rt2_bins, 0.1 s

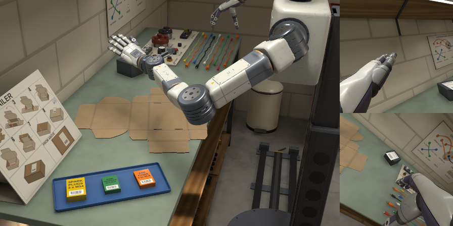R 357 -454 1116, 0 0 -100, 100 0 0, 96, tips 15 -12 123, 21 106 124, 4 106 125, -13 107 122, -28 104 102. L 671 6 1086, 47 -66 -58, -69 14 -71, 30, tips 55 -104 74, 27 -144 97, 5 -154 102, -17 -145 97, -40 -123 85. Base. Camera 100 1541 1704, 22 -85 -47, -97 -26 1

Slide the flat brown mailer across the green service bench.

0 128 128 128 128 128 128 0 128 128 128 128 128 128 128 128 128 128 128 128 128 128 128 117 149 112 144 125 116 176 128 128 128 128 128 128 128 128 128 128 128 128 128 128 128 128 128 128
